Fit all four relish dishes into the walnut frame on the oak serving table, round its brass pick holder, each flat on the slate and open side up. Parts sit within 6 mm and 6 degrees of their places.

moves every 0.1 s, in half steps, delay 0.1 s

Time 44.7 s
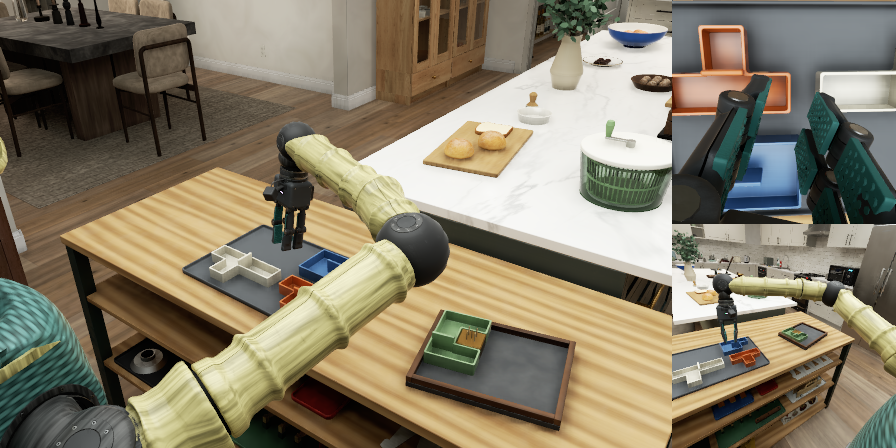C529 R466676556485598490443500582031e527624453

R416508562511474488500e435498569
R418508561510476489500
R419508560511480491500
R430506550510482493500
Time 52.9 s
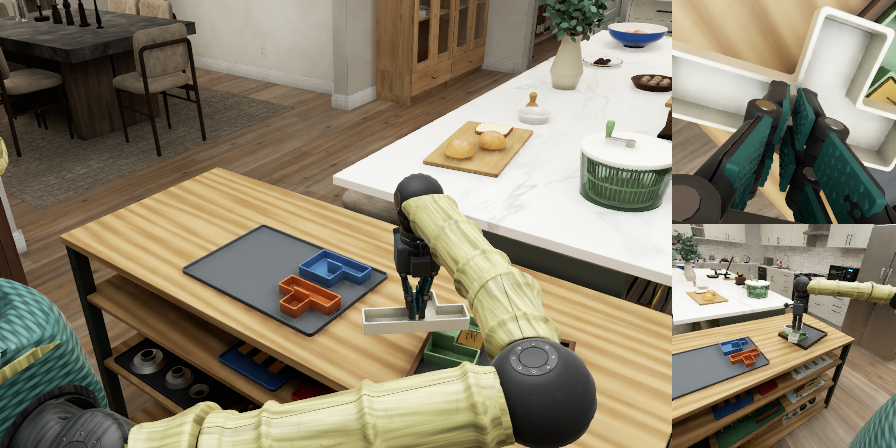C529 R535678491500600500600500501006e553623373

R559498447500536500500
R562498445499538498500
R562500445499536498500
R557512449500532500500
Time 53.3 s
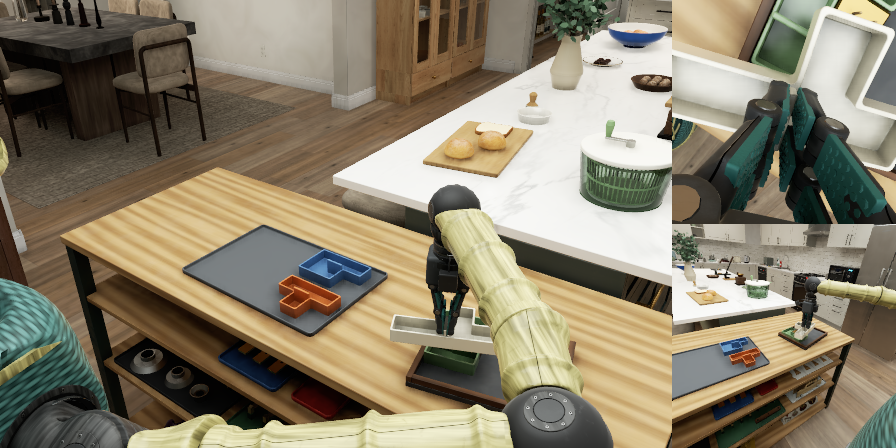C529 R549678479500600500596500473006e553628360

R547522455500524500500
R533528469499514498500
R516524485
R506514494
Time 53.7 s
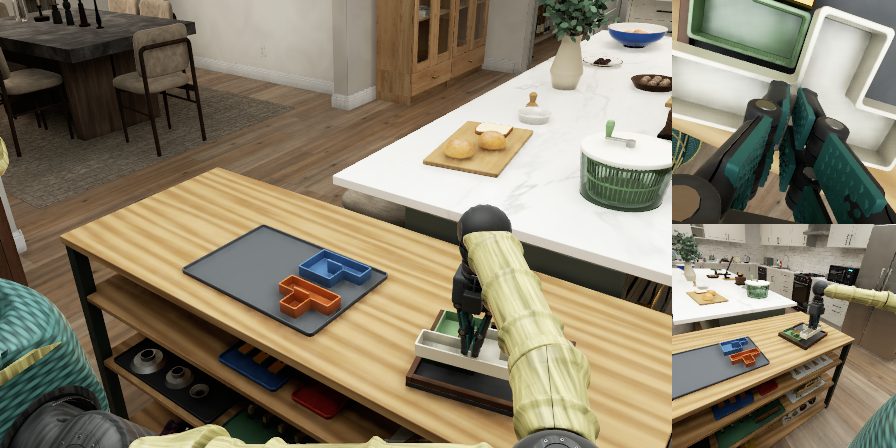C529 R558683471500600500591500459006e552633350

hold
hold
hold
hold
R497496502
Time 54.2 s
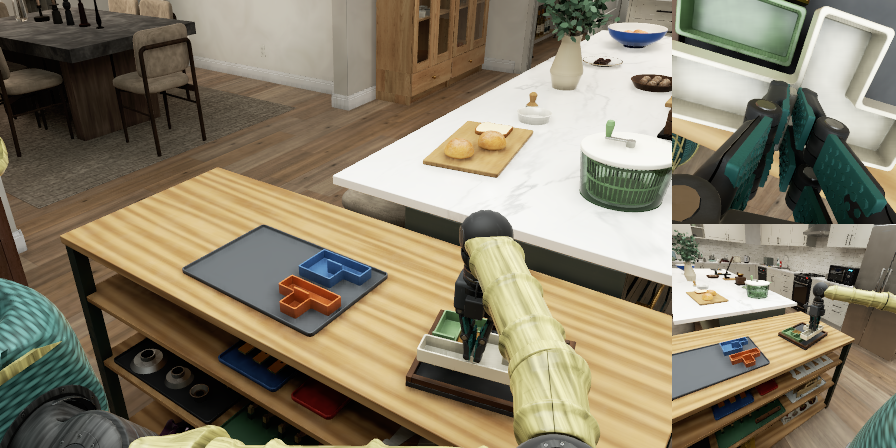C529 R559685470500600500591500458006e552634349

R495496503
R495494503
hold
R497496499
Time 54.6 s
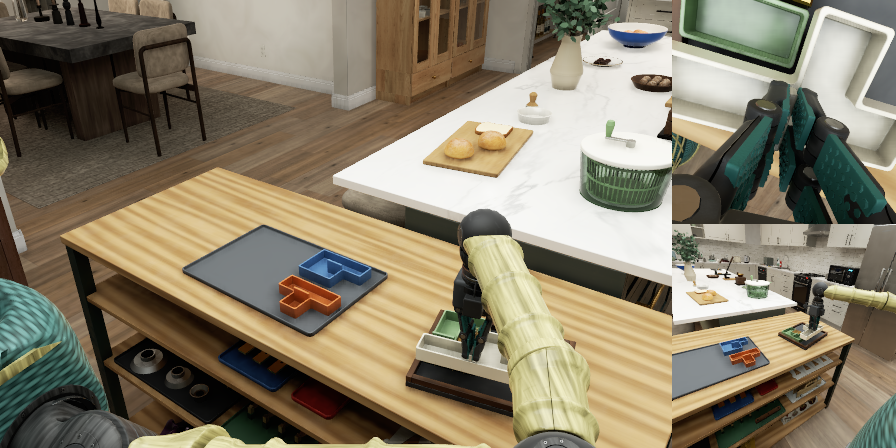C529 R558685470500600500591500458006e552634350

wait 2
R499504498
R501510497
R501514497
R497516499
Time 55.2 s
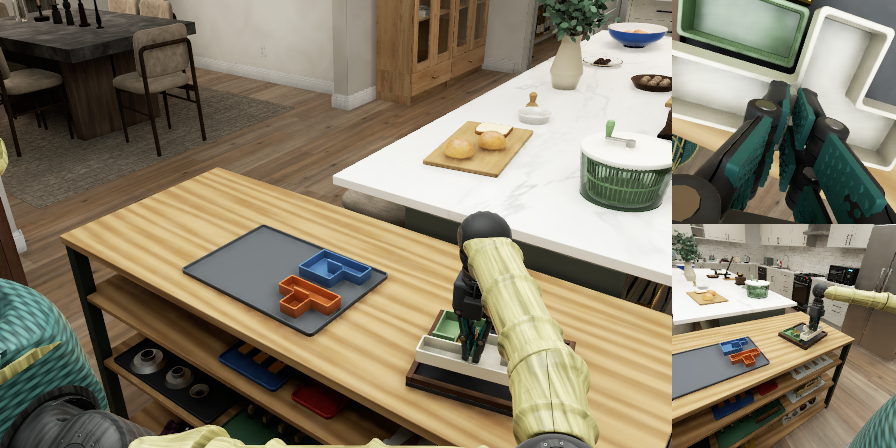C529 R559686470500600500591500458006e552634350

R497520499
R498522501
R498522501
R498522501
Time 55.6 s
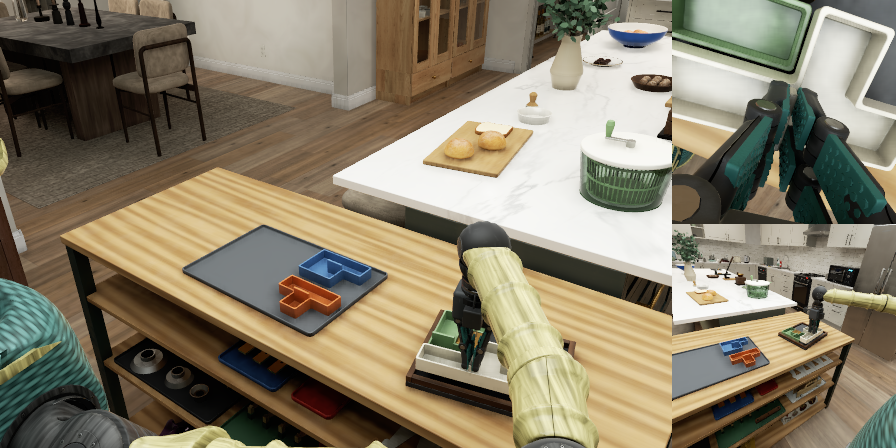C529 R559691470500600499591500458006e553635349

R497520499
R497518499
R500510500
hold
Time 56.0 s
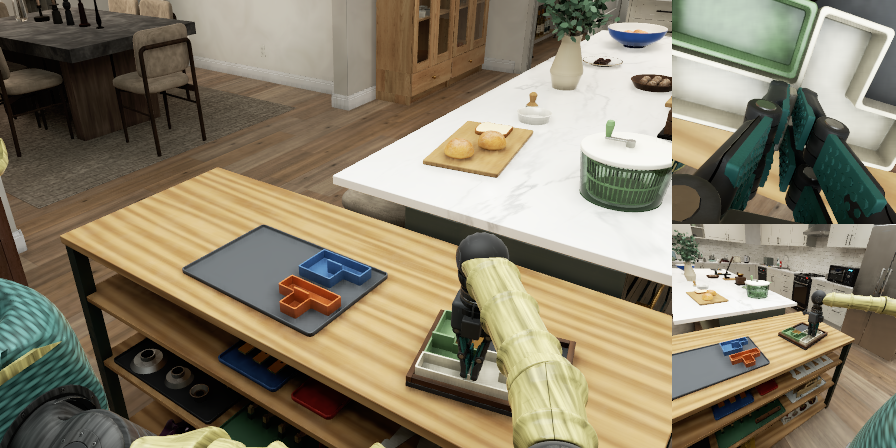C529 R559696470500600500591500458006e553636349

hold
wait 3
R499498498
hold
hold
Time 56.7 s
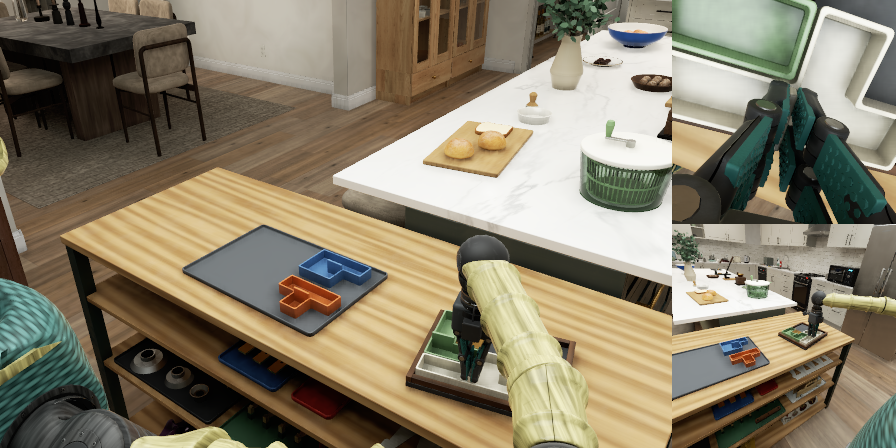C529 R559697470500600500591500458006e553637349

hold
R498500501500498500525
hold
hold
hold
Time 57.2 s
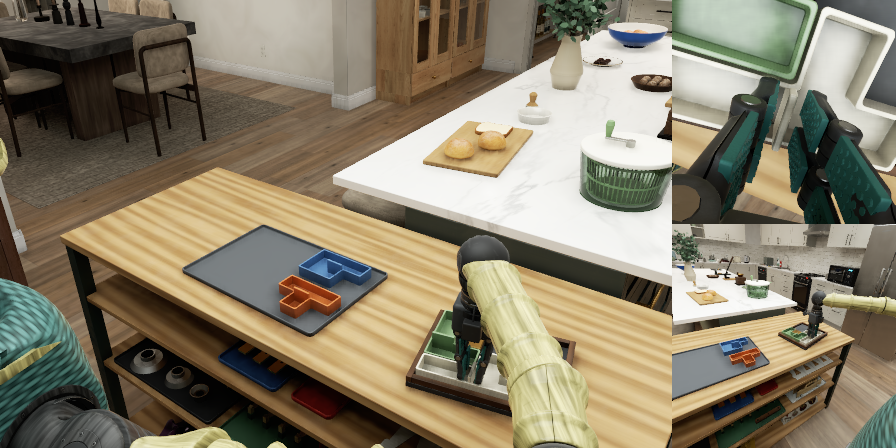C529 R559697470500600500591500459030e553637349

R499496498
R500480500
R498460501
R493432504503492498500e499496498
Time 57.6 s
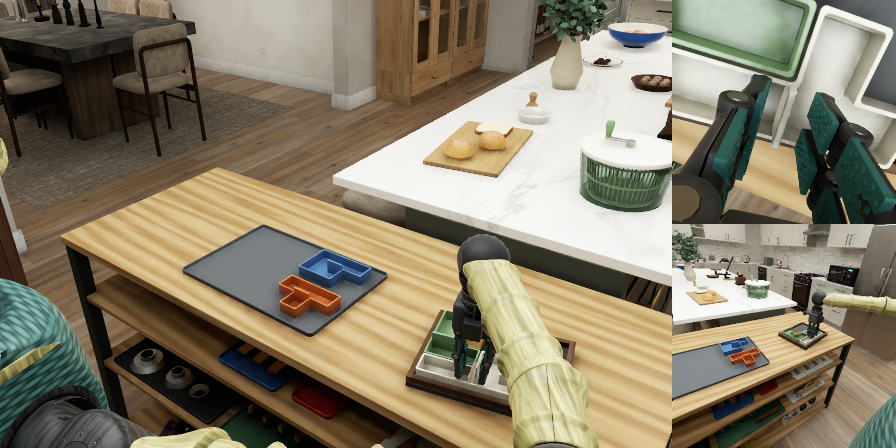C529 R559695470500600500591500459031e553636349

R488414510509484496500e497492492
R468424528514476496500
R445440548517472494500
R433464558518470495500
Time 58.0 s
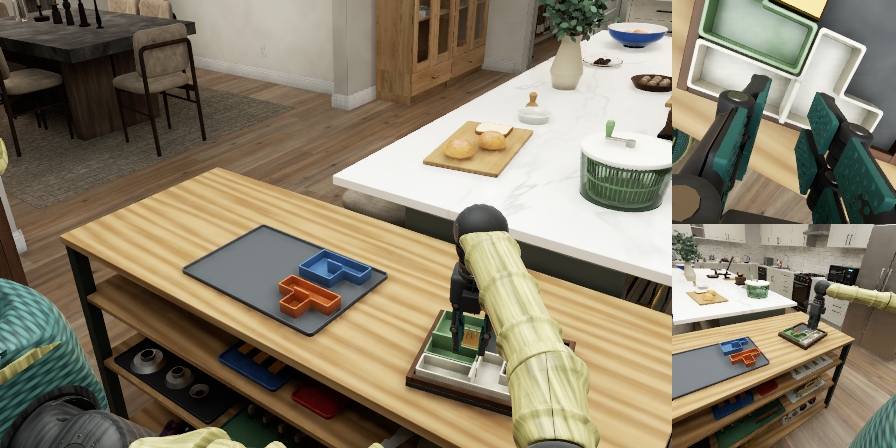C529 R556680472502600507595500470031e552634348

R433480558519468497500
R433490555521468499500
R433492555520468501500
R435494554520468501500
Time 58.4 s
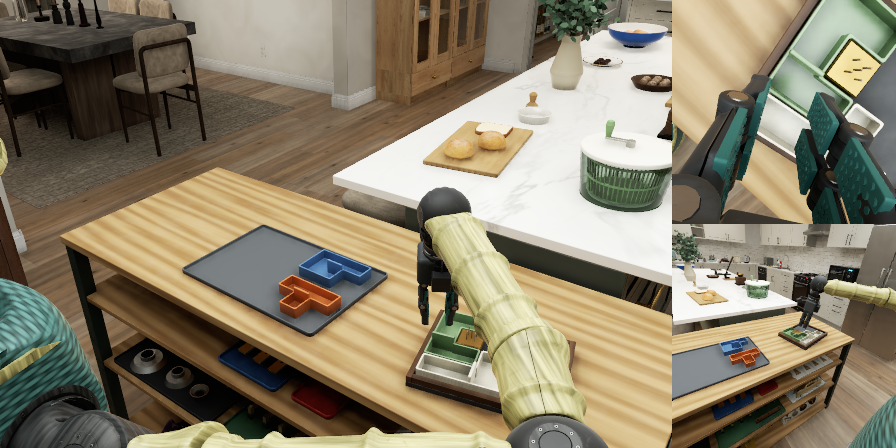C529 R541674485502598521600499493031e552630353

R436498556520468501500
R435502554521468503500e504504524
R435506554520468506500e505510523
R437506553520468506500e505508526
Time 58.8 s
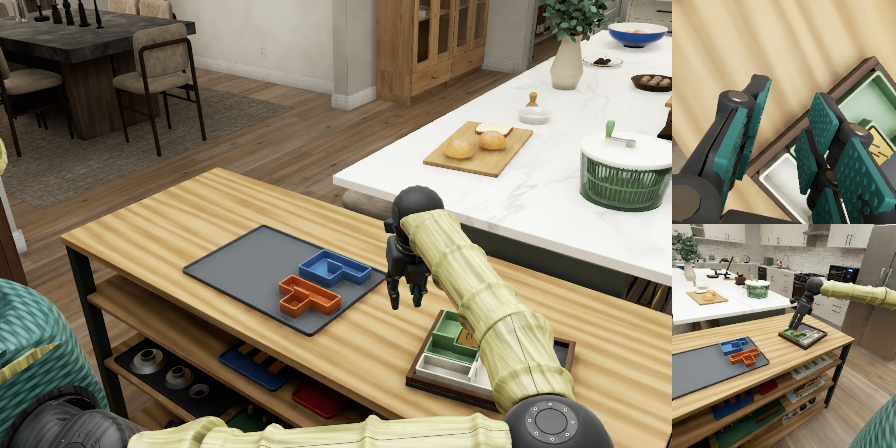C529 R527673497494594535599499517031e553629359

R437508553522468507500e504508528
R436510551520468509500e505512530
R437512553518468510500
R433514555519468511500
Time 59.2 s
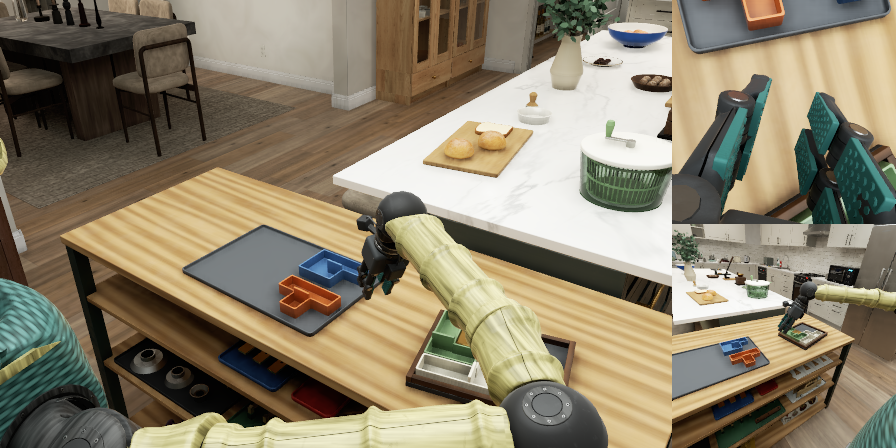C529 R513675509481587545592500540031e554631366

R433516555518468512500
R431516555518468512500
R428518559516468514500
R425522561516470514500
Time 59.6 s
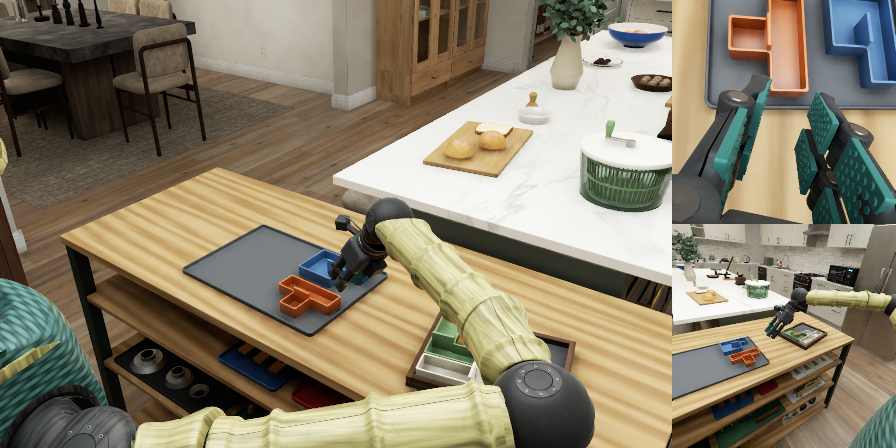C529 R499678521462579549579500561031e555633377

R428522559513472513500
R442518547510478512500e497532562
R458514534508486509500e498530542
R478508517
